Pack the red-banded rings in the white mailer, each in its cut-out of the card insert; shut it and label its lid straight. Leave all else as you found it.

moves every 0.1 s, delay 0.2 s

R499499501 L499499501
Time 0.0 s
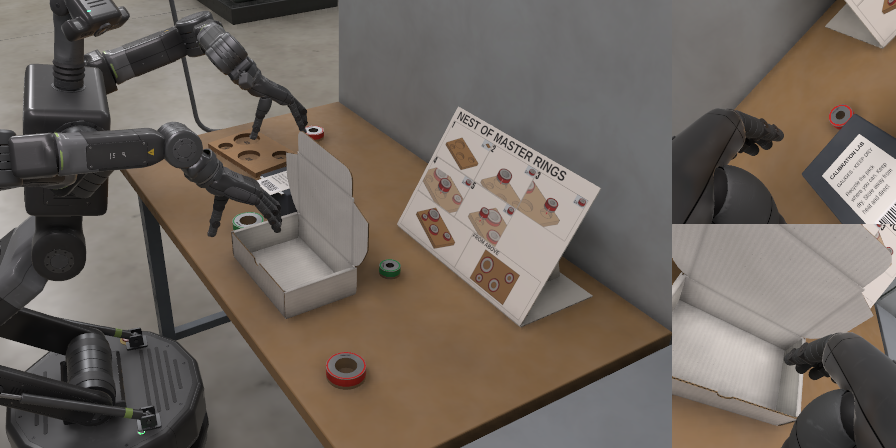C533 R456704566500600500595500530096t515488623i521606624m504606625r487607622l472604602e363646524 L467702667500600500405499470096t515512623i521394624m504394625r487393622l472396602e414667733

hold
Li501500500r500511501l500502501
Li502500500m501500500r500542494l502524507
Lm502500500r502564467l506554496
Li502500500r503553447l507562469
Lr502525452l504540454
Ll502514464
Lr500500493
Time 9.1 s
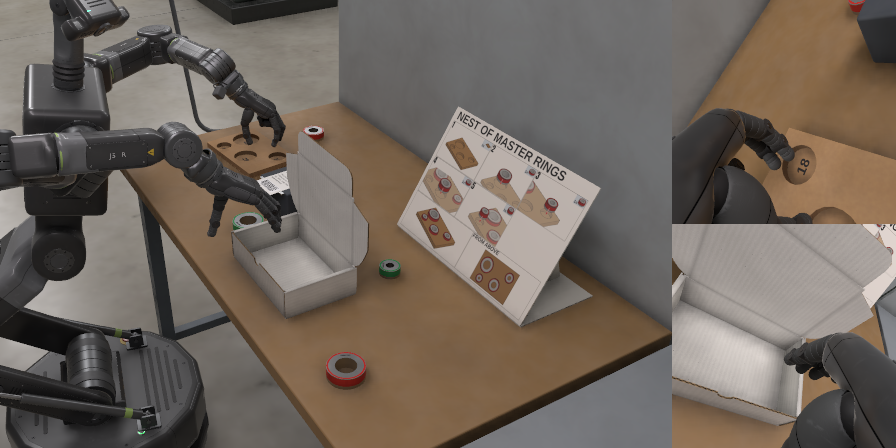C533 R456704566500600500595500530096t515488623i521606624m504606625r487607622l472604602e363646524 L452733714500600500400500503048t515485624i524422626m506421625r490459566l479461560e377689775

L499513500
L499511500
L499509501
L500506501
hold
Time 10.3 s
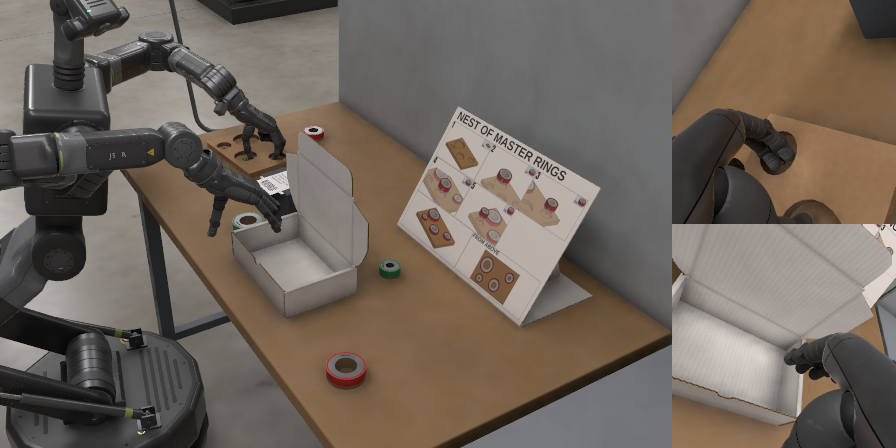C533 R456704566500600500595500530096t515488623i521606624m504606625r487607622l472604602e363646524 L452742714500600500400500503047t515484624i524423626m506422625r490459566l479461560e376693775

Lt500496500i500506500m500505500
Li500506500m500505500
Lt500496500i500506500m500505500
Lt500501500i500501500m500505500
Lt500493499i499504499m500503499r500500499l500500499
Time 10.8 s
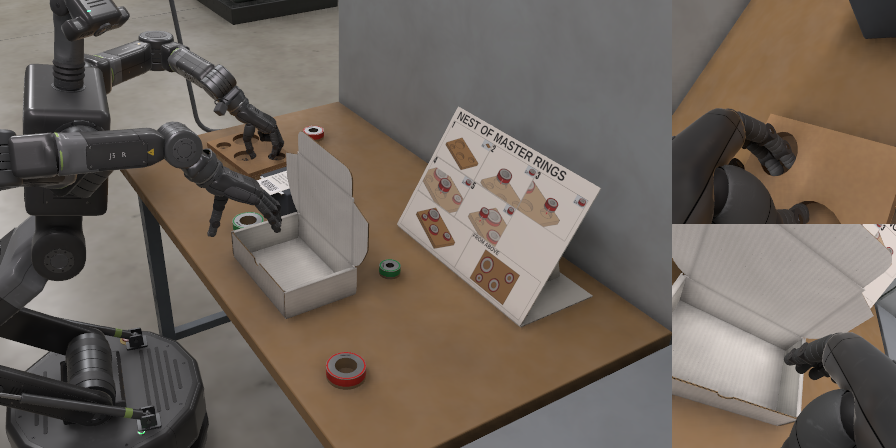C533 R456704566500600500595500530096t515488623i521606624m504606625r487607622l472604602e363646524 L452742713500600500400500503031t515477624i524431626m506430625r490459566l479461560e376693775

Lt501484496i499507498m500506497r500500497l500500497
Lt502475493i498511497m500509496l501500497
Lr500500497
L500496501t502477493i499512497m499511496r500500497l501499497
L499491501
L500483501r500500497
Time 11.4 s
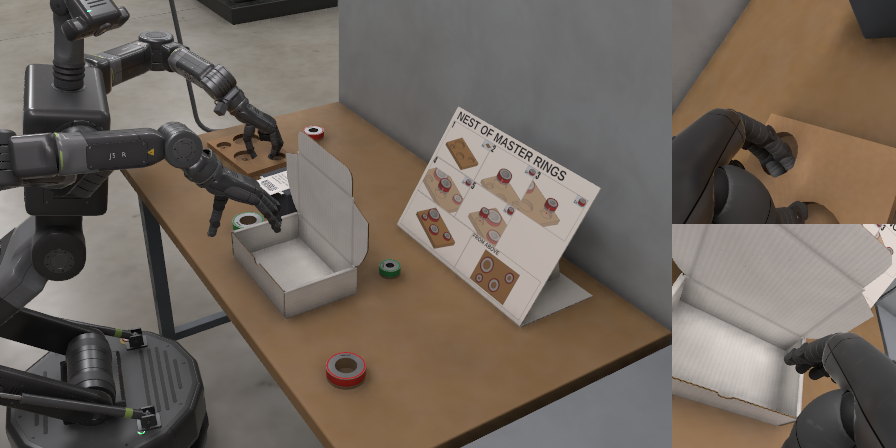C533 R456704566500600500595500530096t515488623i521606624m504606625r487607622l472604602e363646524 L452742713500600500400500503027t515475624i523434625m507432625r490459563l479461557e376693775

L499475500r500500497l500500498
L497469494
L491468482500498500500r500499497l500500498
L485470470500496500500e519482490
L480472462500495500500e526479484
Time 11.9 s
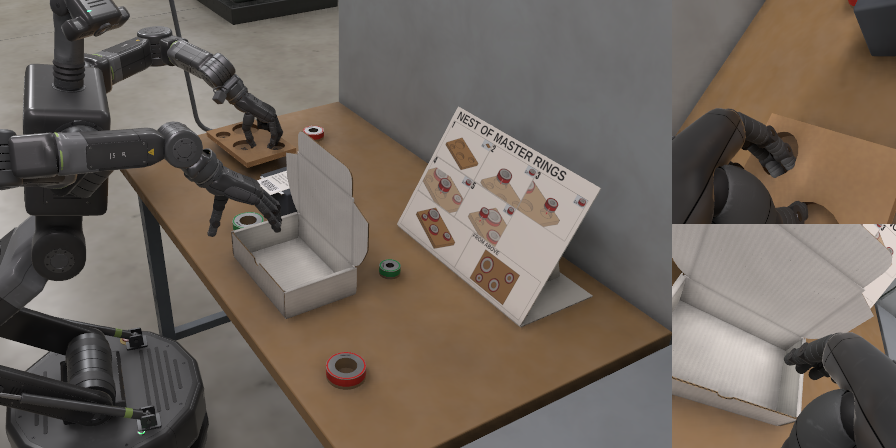C533 R456704566500600500595500530096t515488623i521606624m504606625r487607622l472604602e363646524 L452733713500600500400500503027t515475624i524434626m506432625r490459559l479460553e377689775

L477474456500494500500r499499499l500499499
L477476455500494500500
L478476456500494500500
L480479462500494501500r500499499l500499499
L484484471500496501500
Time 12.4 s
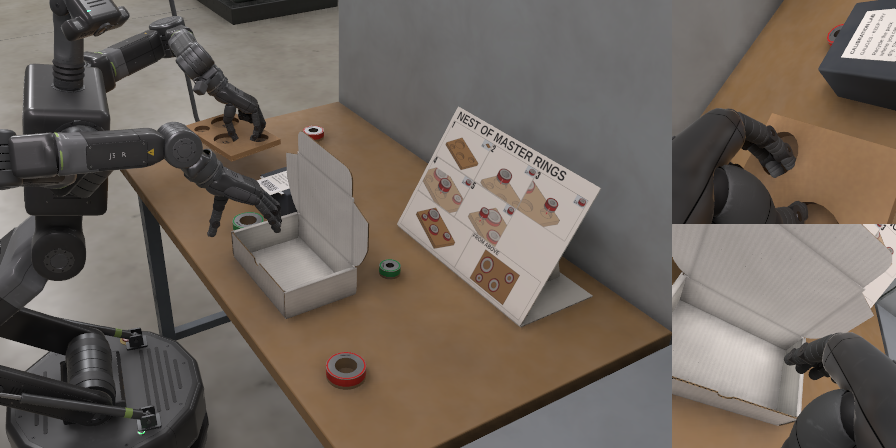C533 R456704566500600500595500530096t515488623i521606624m504606625r487607622l472604602e363646524 L442719693501600500400501494027t515475624i524434626m506432625r490458557l478459552e390680766

L491491486
L497497497
hold
hold
hold
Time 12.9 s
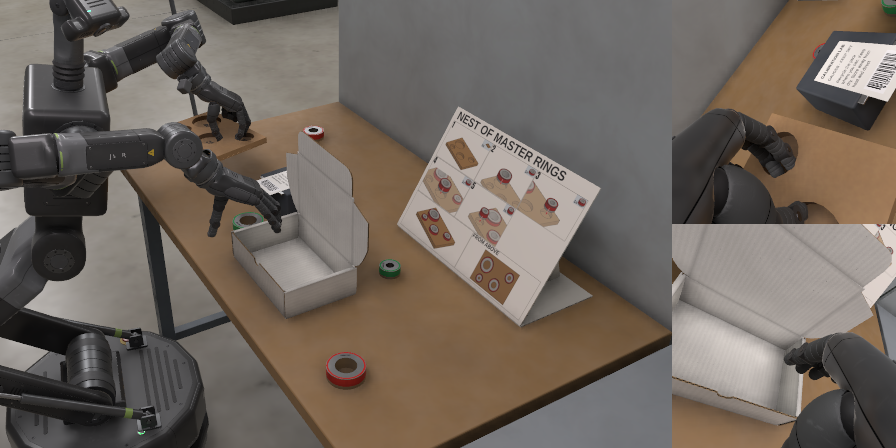C533 R456704566500600500595500530096t515488623i521606624m504606625r487607622l472604602e363646524 L436713681500600500401500488027t515475624i524434626m506432625r490457556l478458551e400674757

B499495497
B497485490
B494474482
B492464475
B490455469
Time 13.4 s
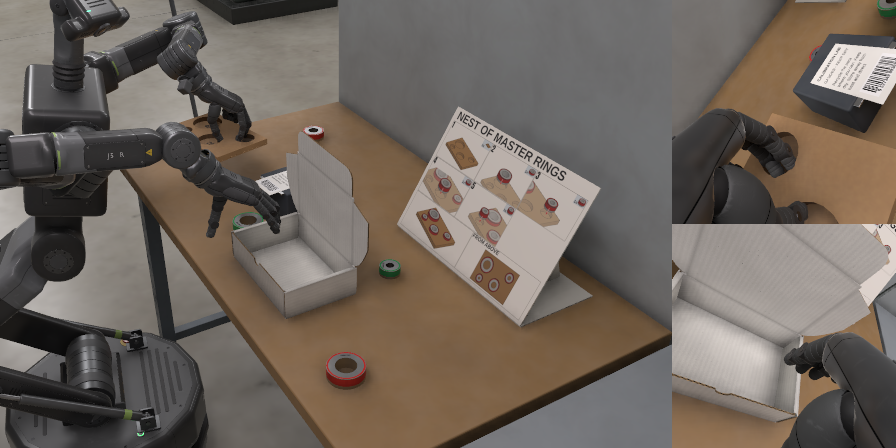C533 R455703563500600500596500529096t515488623i521606624m504606625r487607622l472604602e362646521 L436713678500600499401500490027t515475624i524434626m506432625r490457556l478458551e402674753

B488448464
B487443461
B486442460
B486442460
B487444461
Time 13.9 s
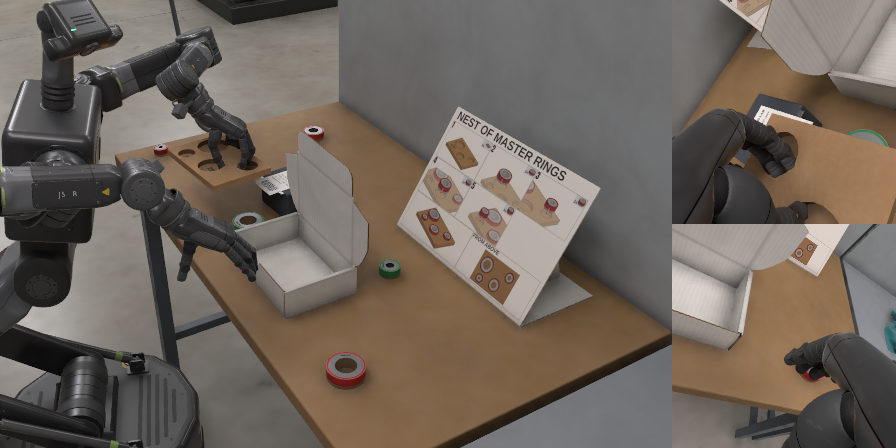C533 R446704524500600500598500517096t515488623i521606624m504606625r487607622l472604602e349646495 L441713641500600500400500501027t515475624i524434626m506432625r490457556l478458551e416674720

B488447463
B490454468
B492463475
B494472481
B496484488
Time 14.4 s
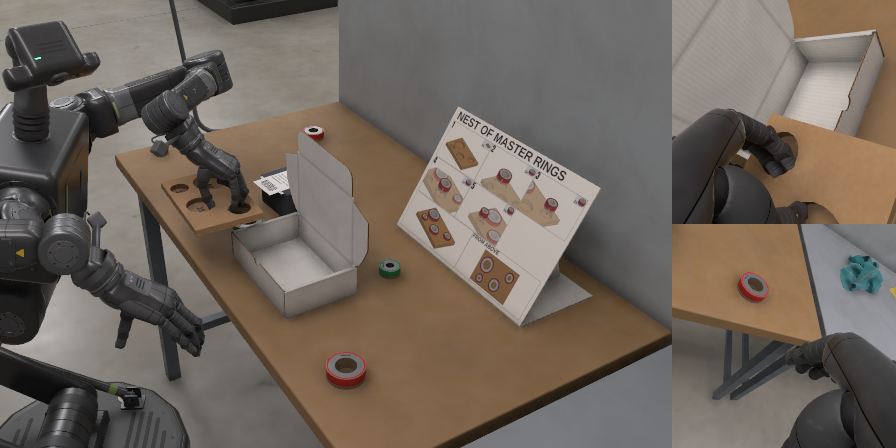C533 R430704481500600501600500503096t515488623i521606624m504606625r487607622l472604602e329646466 L441713597500600500401500515027t515475624i524434626m506432625r490457556l478458551e427674680

hold
hold
hold
hold
hold
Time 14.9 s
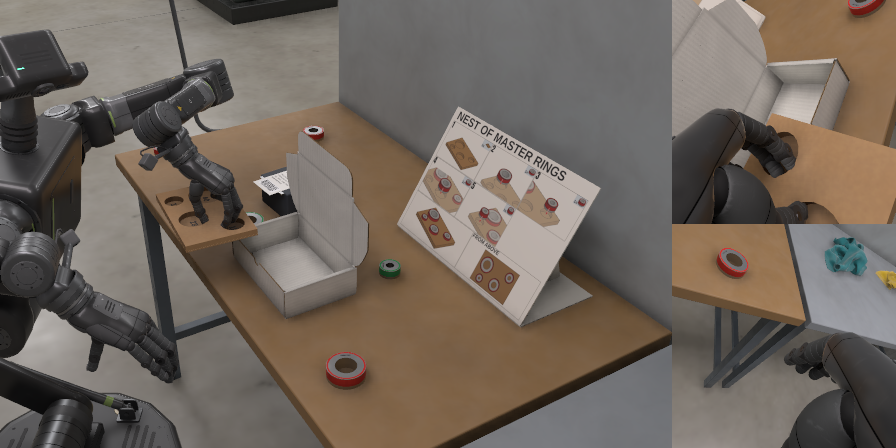C533 R424704471500600500600500500096t515488623i521606624m504606625r487607622l472604602e323646459 L440713586500600500402500519027t515475624i524434626m506432625r490457556l478458551e428674669

hold
hold
hold
L521503498500499500500
L543507493
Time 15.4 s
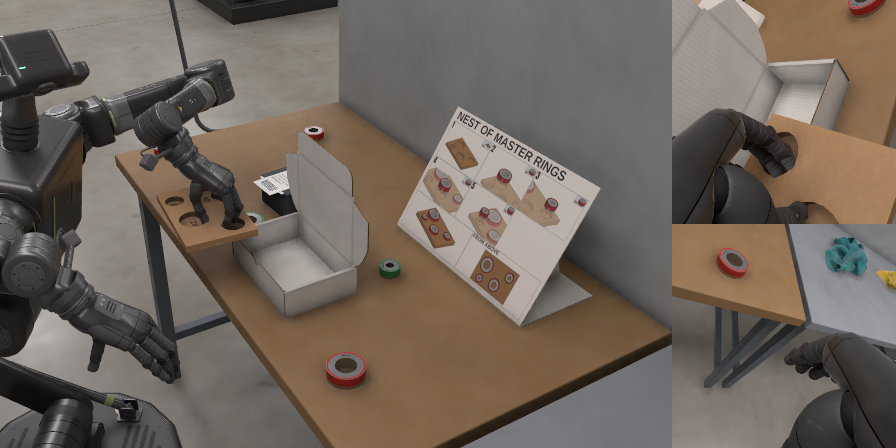C533 R424704470500600500600500500096t515488623i521606624m504606625r487607622l472604602e323646459 L440713586500600500402500519027t515475624i524434626m506432625r490457556l478458551e429674668

L555510491500498500500
L555510491500498500500e506508489
L555510492500498499500e506505487
L553509493499498499500
R499499501 L544507494499498499500
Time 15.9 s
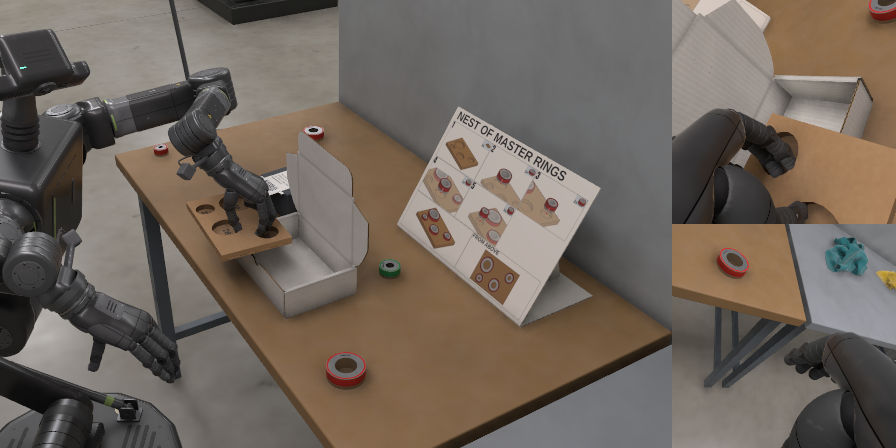C533 R424704470500600500600500500096t515488623i521606624m504606625r487607622l472604602e323646459 L459716582499600500401499517027t515475624i524434626m506432625r490457556l478458551e431678665

L535505495
L522503496500499499500
L512502498
L505500500
hold
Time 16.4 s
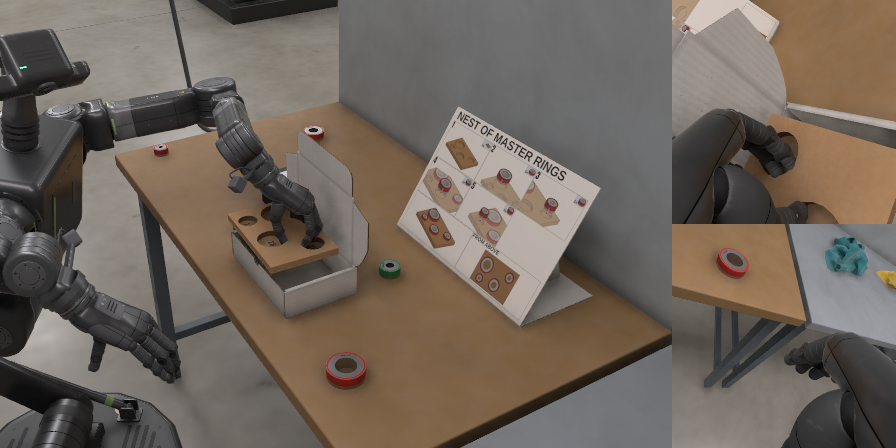C533 R424704470500600500600500500096t515488623i521606624m504606625r487607622l472604602e323646459 L480720579499600500401499514026t515475624i524434626m506432625r490457556l478458551e434681658

hold
hold
L505503497500498500500
L511508493501497499500
L509513494
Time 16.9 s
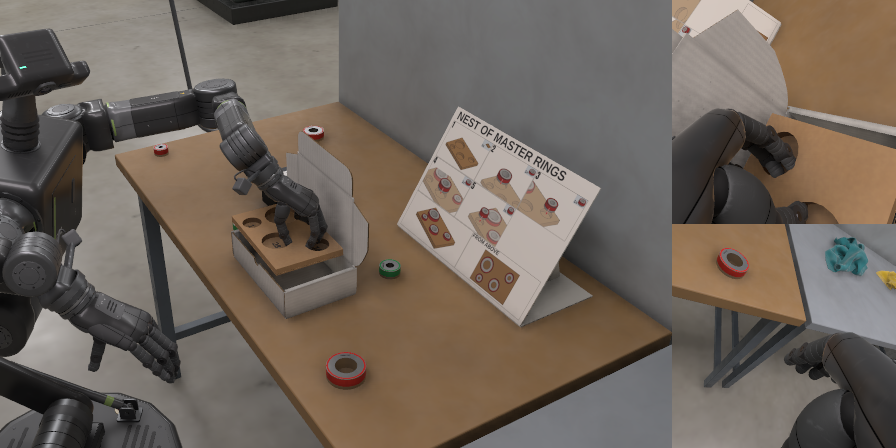C533 R424704470500600500600500500096t515488623i521606624m504606625r487607622l472604602e323646459 L482721578500600500401500514026t515475624i524434626m506432625r490457556l478458551e434681658

L504516498500499500500
L500520501
L499525501e500511500
L499528501e500512501
L500528501e500513500
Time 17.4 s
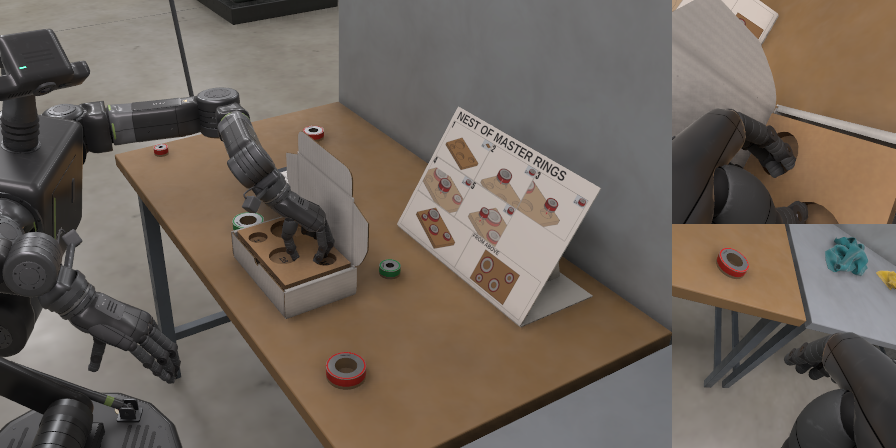C533 R424704470500600500600500500096t515488623i521606624m504606625r487607622l472604602e323646459 L485729576500600501401500511026t515475624i524434626m506432625r490457556l478458551e435685654

L500522501
L500515501
L499507501
hold
hold
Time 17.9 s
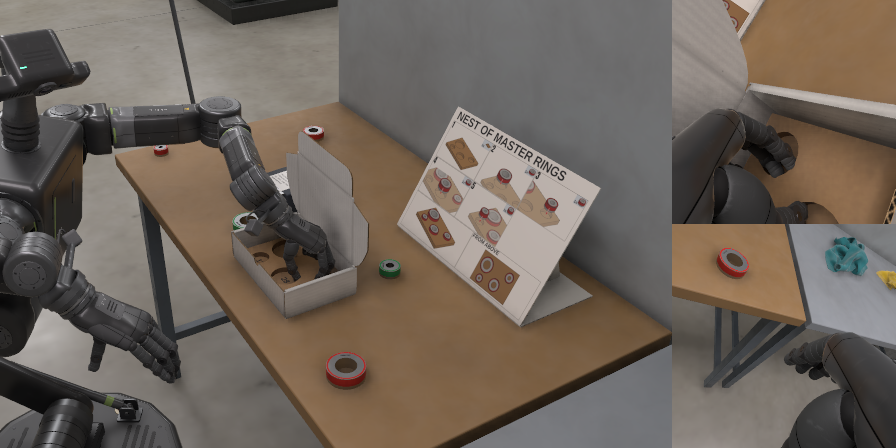C533 R424704470500600500600500500096t515488623i521606624m504606625r487607622l472604602e323646459 L486741576500600501401500511026t515475624i524434626m506432625r490457556l478458551e435691654

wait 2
Lt501488497i499506498m500506498
Lt499500500i500501500m500501500
Lt500501500i500499500m500499500
Lt500501500i500498500m500498500
L499500501t500501500i500498500m500498500
Lt500502500i500497500m500497500
Lt500508500i500490500m500493500r500500503l500501503
Lt500508500i500489500m500494500r500501504
Lt500508500i500489500r500502507l501502506
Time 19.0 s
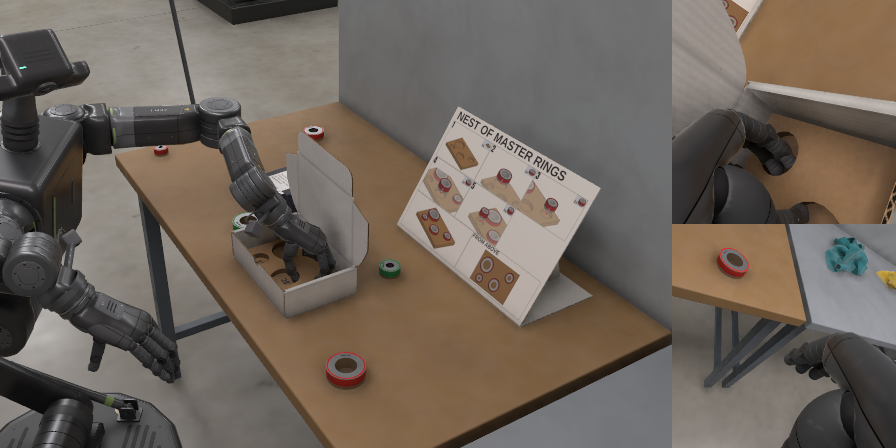C533 R424704470500600500600500500096t515488623i521606624m504606625r487607622l472604602e323646459 L486741576500600501401500511032t515478624i524432626m507429626r490457556l478458551e435691655

Lt500505500l500501503
Lt500501500i500496499r500499504l500500503
Lt500499500r500500502l500500502
Lt500498500i500499500m499500500r500501503l501501503
Lt500490499i500505500m499504499r500501501l501501502
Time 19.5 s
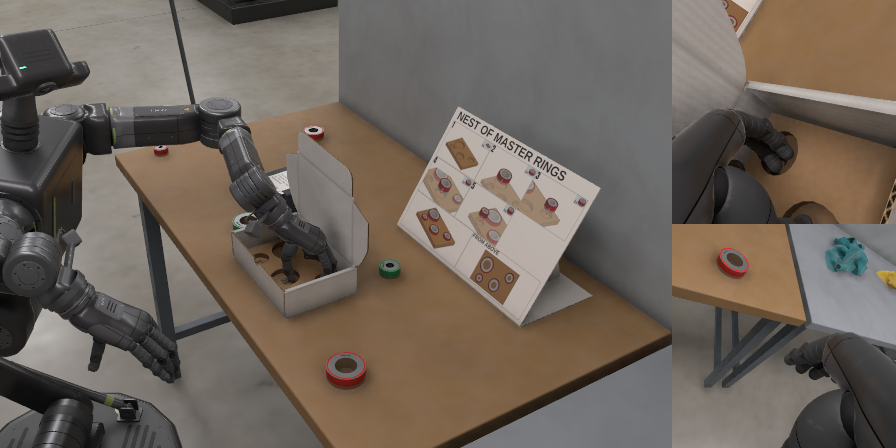C533 R424704470500600500600500500096t515488623i521606624m504606625r487607622l472604602e323646459 L486742576500600501401500511049t515486624i524420625m507424625r490459563l478460557e435691655

Lt501481497i499509500m499508498r500500498l501500498
Lt502476495i499512499m500511497r500500497
Rr500499500 Lt502480496i499511499r500500497
Ri501500500m501500500r500480501l501492504 Lt501483496i499509499m500511498r500500497l501500498
Ri502500500m502500500r501448487l503463506 Li500506499m500513497l500499498
Rr502436457l507439486 Lt500483495i500507499m500515496r500500497l500499498
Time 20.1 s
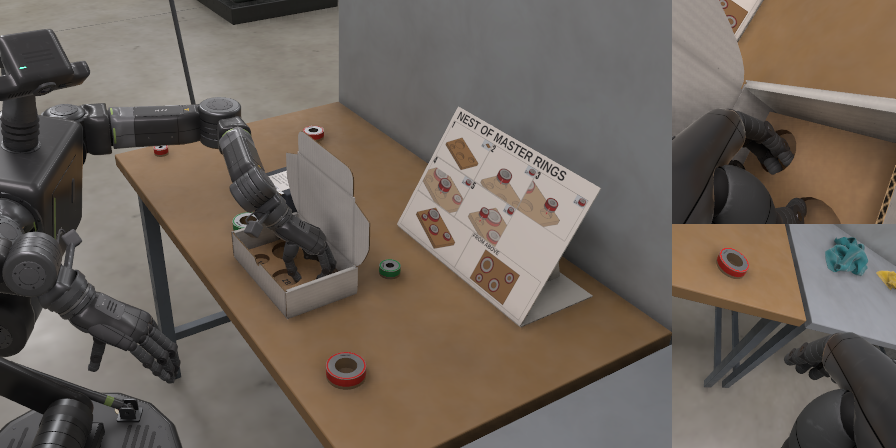C533 R424704470500600500600500500096t515488623i521606624m504606625r487607622l472604602e323646459 L486742576500600501401500511028t516472623i523429624m506429624r490460563l479460556e435691655

Ri502500500r502456447l507444457 Lr500500497l500500498
Rr502484459l505472452 Lt500481495l500499498
Rr501498485l501496470 Lm499514496r500499497l500499498
Rr500500498l500501493
R501499502500500499500t500502501i500494501m500497500r500500497l500500497 L499499501t500485496i500505499m499511497l500499498
